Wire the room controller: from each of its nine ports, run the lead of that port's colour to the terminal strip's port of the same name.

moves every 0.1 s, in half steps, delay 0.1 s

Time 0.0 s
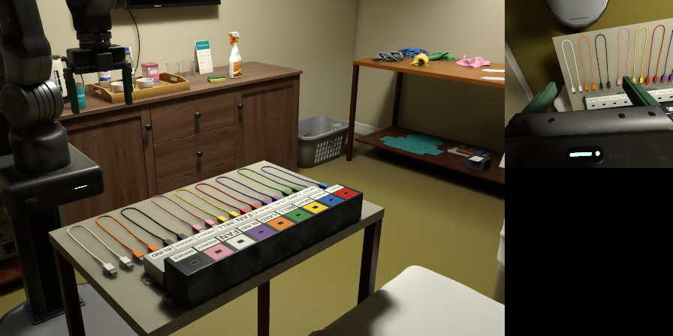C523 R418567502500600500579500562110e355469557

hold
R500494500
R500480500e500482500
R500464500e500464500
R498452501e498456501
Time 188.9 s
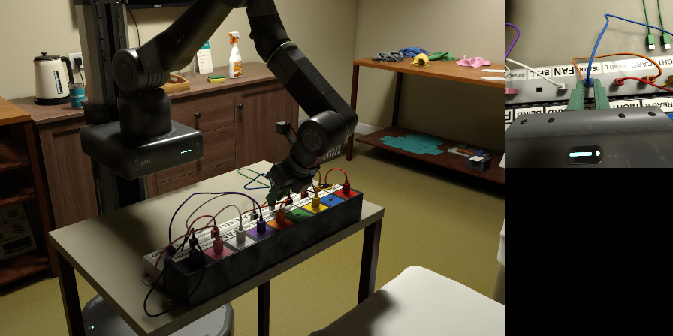C523 R512620496462582543575500566015e497502520

hold
hold
hold
R497500503
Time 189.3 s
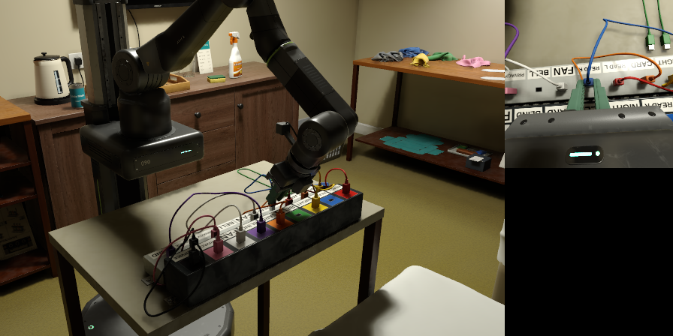C523 R512620496462582543575500566015e497502520

hold
hold
hold
R500506500
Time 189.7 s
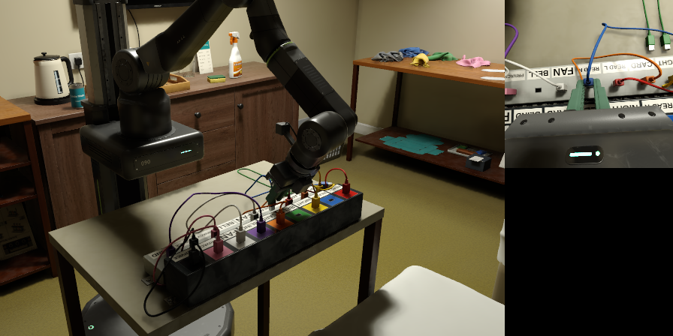C523 R512620496462582543575500566015e497502520

R500514500500498500500
R500518500
R500520500
R498522501
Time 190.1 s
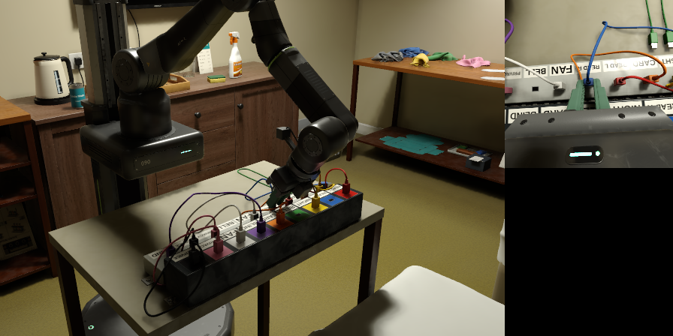C523 R512623496461582543575500566015e498505519

R497524503
R497526503
R495528504
R495524504
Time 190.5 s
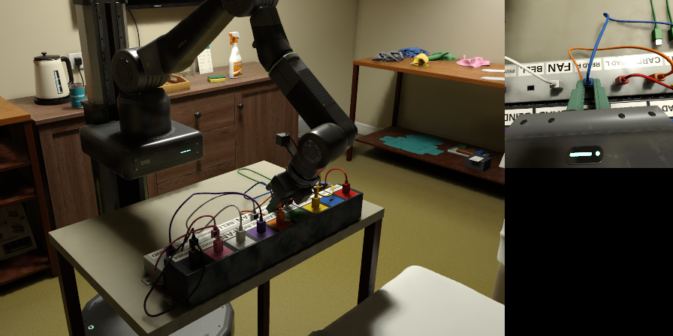C523 R512626496462582543574500567015e499507519

hold
R497510503
R499498503
R499496503
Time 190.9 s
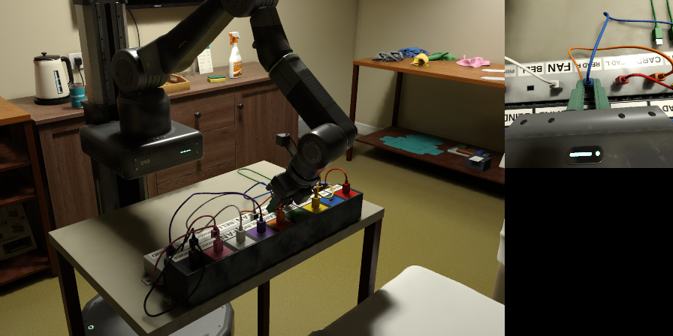C523 R512626496462582542575500567015e499507519

hold
hold
R498496501502500499511
hold
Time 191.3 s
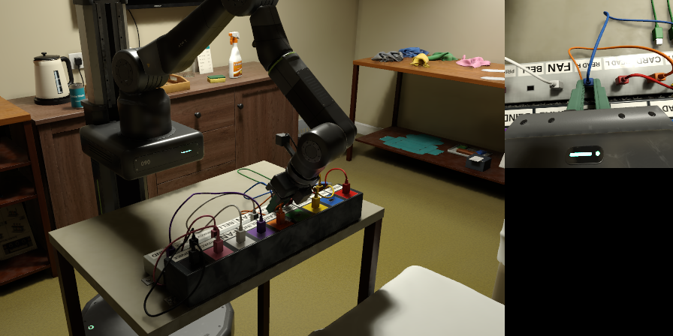C523 R512626496462582542575500567015e499506519

hold
R499496503501500502500
hold
R498498501
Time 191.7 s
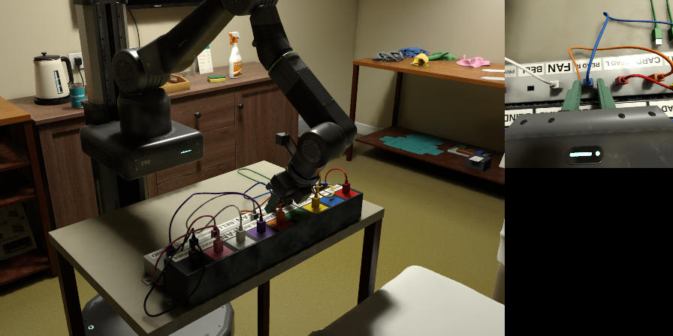C523 R512626496462582542575500567026e499506519

R502488495499502498500
R511466485495502493500
R516438480490500487500
R515412483484500483497
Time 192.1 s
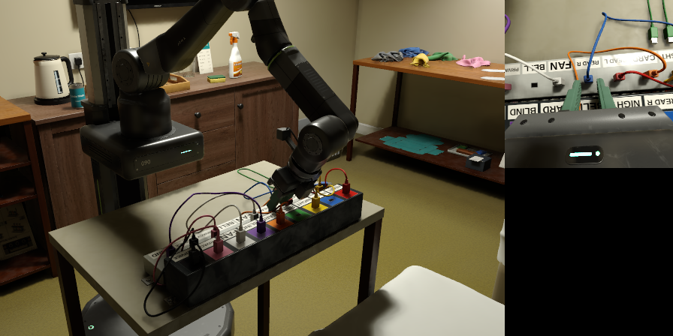C523 R514619494466585540575499566026e496500521

R510396492477498475500
R506392500466494466500
R508400520460488462500
R515412546460480462500
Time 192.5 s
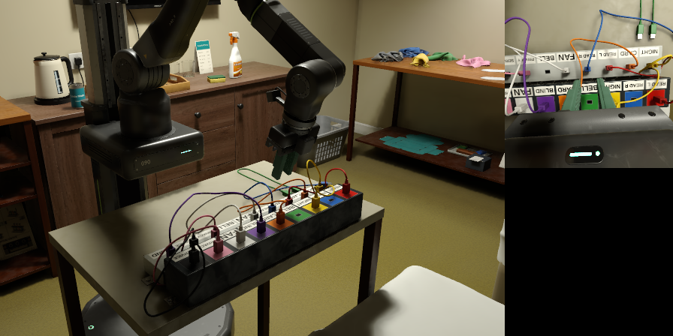C523 R517597494486597518572498570023e481477535

R524438572466472464500
R529470592472468468500
R534492603474464470500
R536500606477464466500
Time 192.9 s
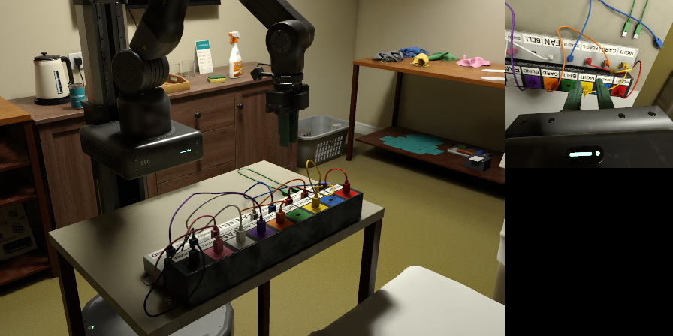C523 R523589512509599494553500585023e469463555

R534500607481464460500
R534498607483464455500
R532498597488466455500
R525498581494474459500
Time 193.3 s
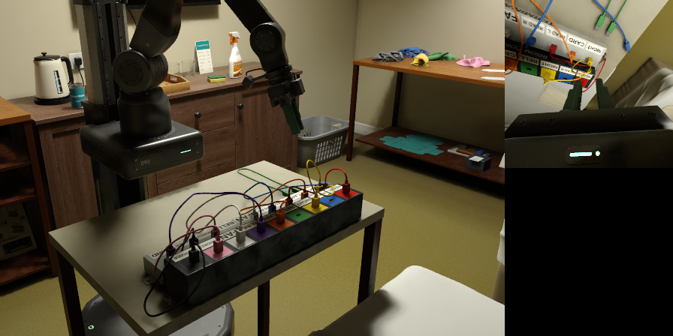C523 R530589534541591488529499596023e464458567

R521500565498482464500
R523502566501482465500
R529516585502476464500
R533538599506472463500
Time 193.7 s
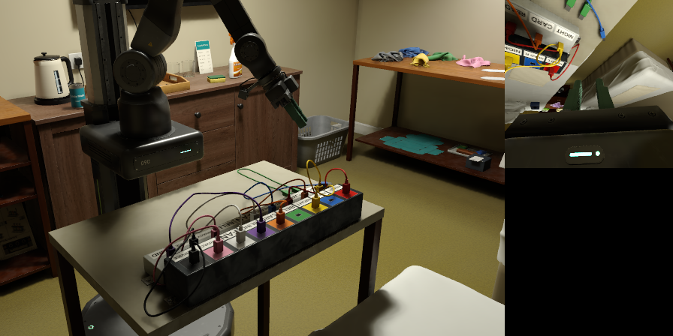C523 R536591552567574498510493599023e468460572

R532570588515472468500
R531600563524478475500
R534614518526490485500
R541610479520500492500
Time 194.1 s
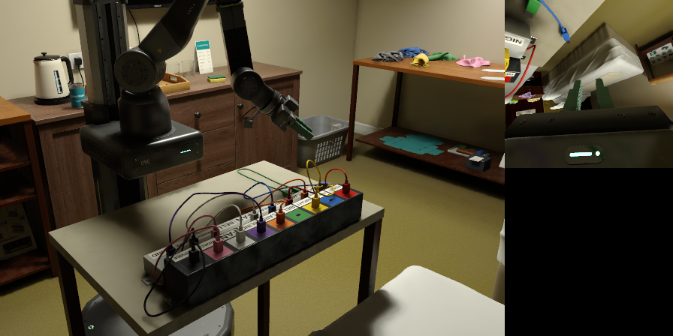C523 R543609563577563515497480598023e499481569

R542586454511506495500
R536558452503508497500
R521526472
R505508491
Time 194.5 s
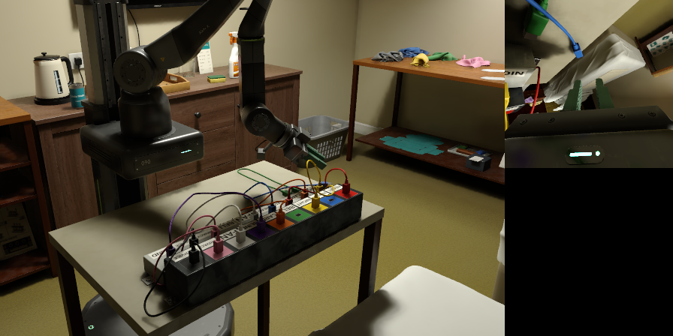C523 R551622555579560515500476597023e511497560

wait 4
R497498499
hold
hold
R497500499498500501503
R496508502487496501500
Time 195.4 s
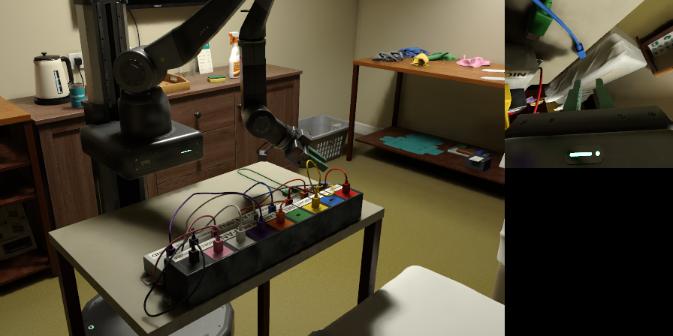C523 R551622554579560515500476597023e511497560

R496520506474492500500
R495536509468488500500
R494546507470490500500
R495552504480494500500
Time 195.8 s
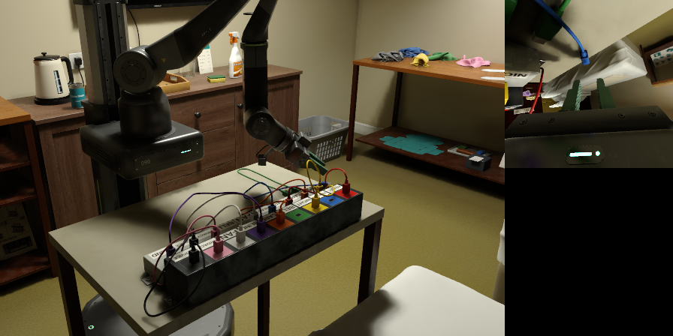C523 R550628556578563508494494600026e515503566

R498550501
R497532499
R497512499
hold
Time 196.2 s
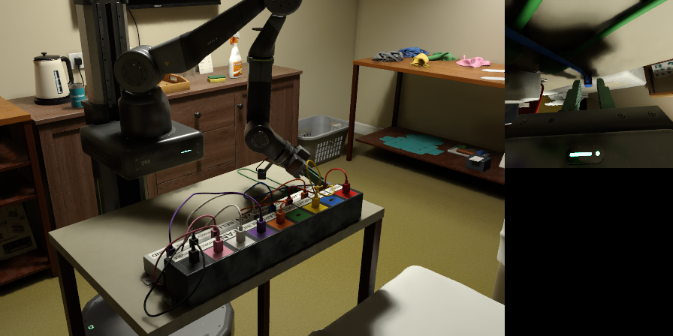C523 R550637556578563506492500600026e520510567

hold
R498498501500500500474
hold
hold
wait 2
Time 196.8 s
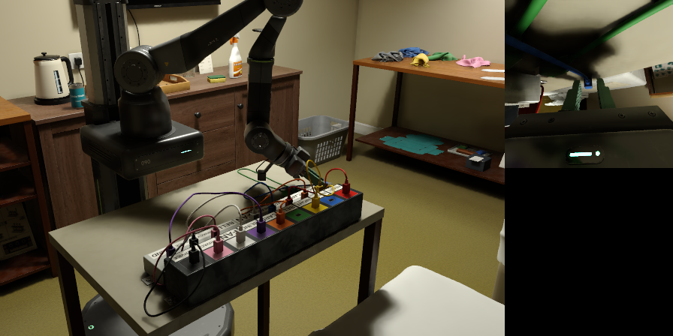C523 R550637556578563506492500600022e520510567

hold
hold
hold
R473476529502494504500
R451450555500488506500
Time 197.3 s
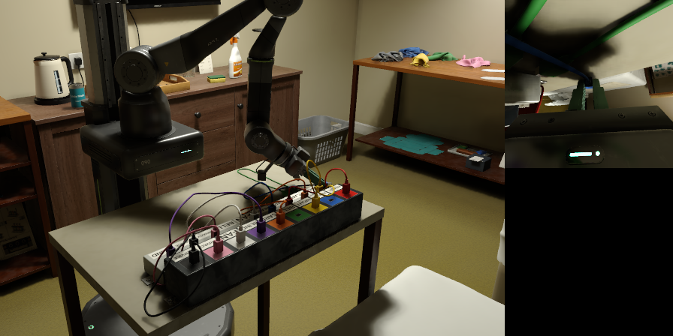C523 R548635558577564508491499600012e519508568

R448420556495484504500
R462402540488480503500
R477394518475472508500
R490392498462466514500
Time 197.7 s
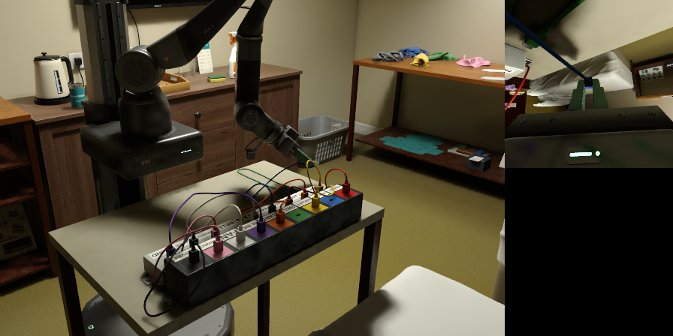C523 R541619567573567512479505598012e504486575

R500394470458472518500
R505400444462482522500
R507428423469498530500
R507456413476510536500
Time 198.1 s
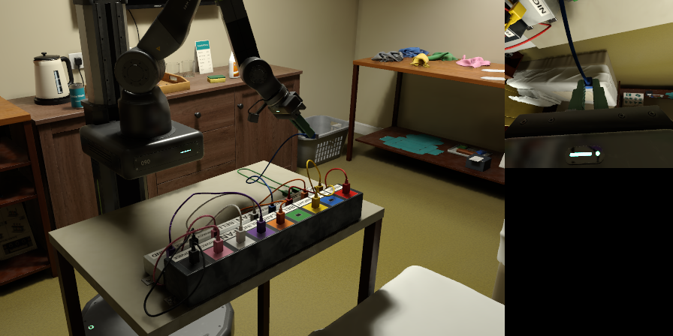C523 R541598559561579504460527587012e476464573

R507482408479514543500
R509494403480512550500
R510498398478508552500
R509502401478502552500
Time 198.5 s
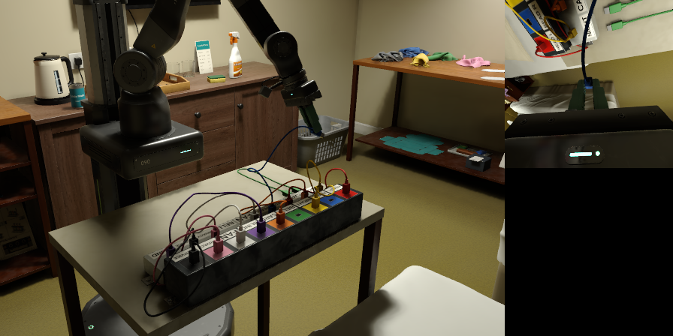C523 R543594539532594486457527586012e476464569

R508504404478498550500
R508504404478496546500
R508504404480496545500
R508504404482496546500
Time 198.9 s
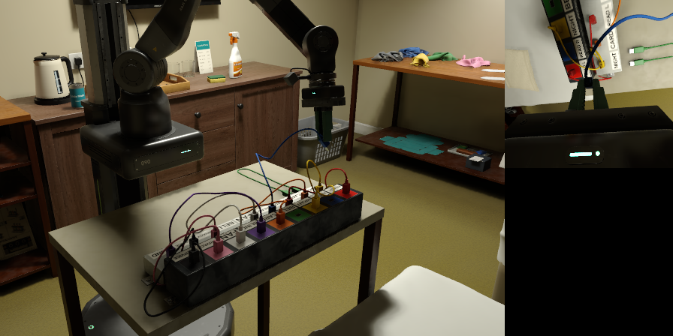C523 R545594519499596472447523581012e489474562

R505516413484494550500
R502530428485492552500
R500554454490492548500
R500574478495494539500
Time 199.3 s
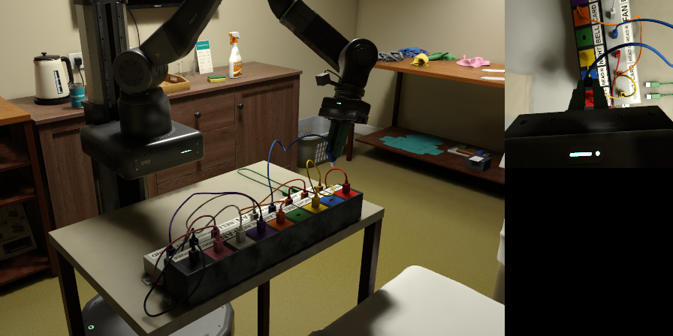C523 R547598501466586461437510577012e505491555

R497570493497496525500
R496550500500498511500
R496526502501500502500
hold
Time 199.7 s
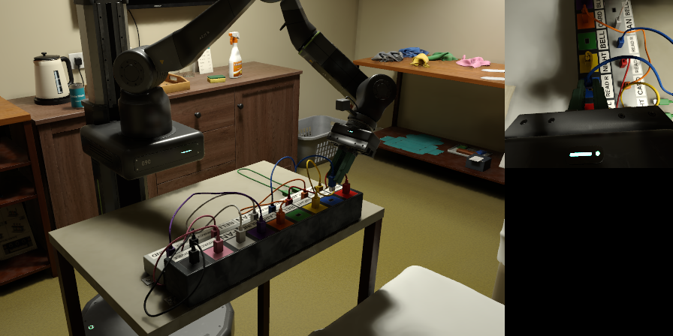C523 R546611500454579459434500575012e513503554

hold
hold
R502498495
R506498489
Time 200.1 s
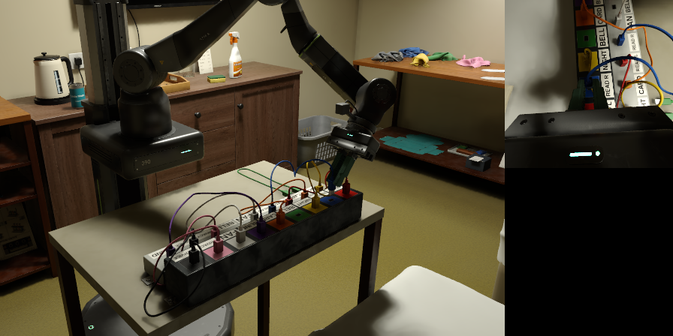C523 R547612500454579459434500575012e513503553

R507502486
R506502489
R504500494
hold
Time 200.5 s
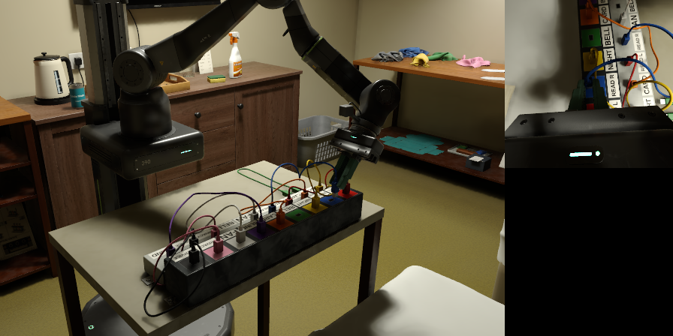C523 R549612497454579460434500575012e514505552

hold
hold
R496506502
R494512502
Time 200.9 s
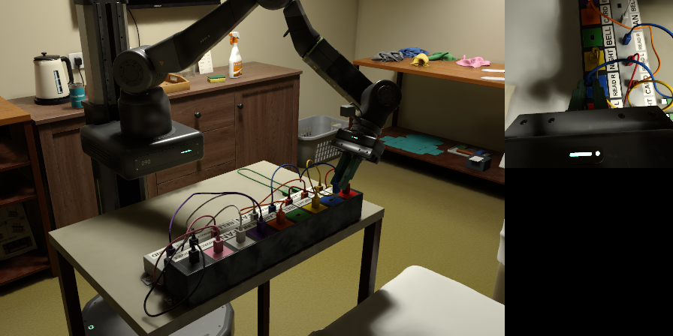C523 R549612497454579459434500575012e514505552

R493512505
R492508508
R486502512
R480500519
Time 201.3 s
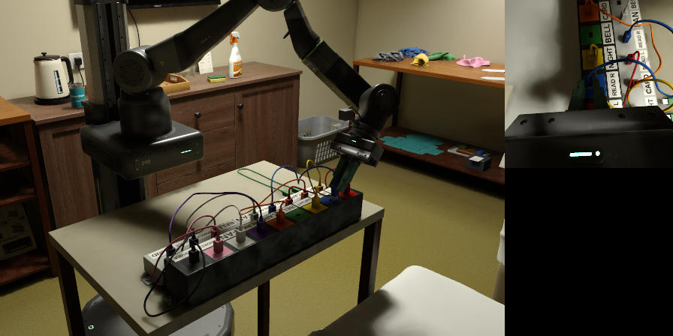C523 R548615499454579459434500575012e515505553

R478498524
R476498525501500502500
R480496519
R486498512
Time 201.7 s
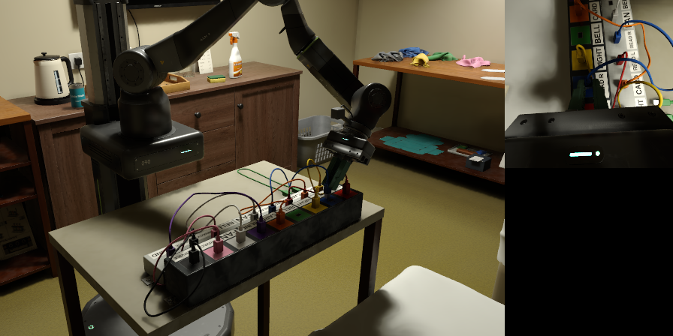C523 R544615503454579459434500575012e513502555

R493496505
R502492495
R511490485
R516492480
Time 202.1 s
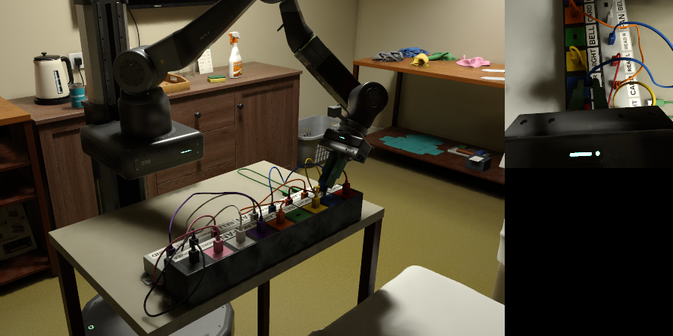C523 R543614503454579460434500575012e513502555

R514494481
R509496485
R503498492
hold
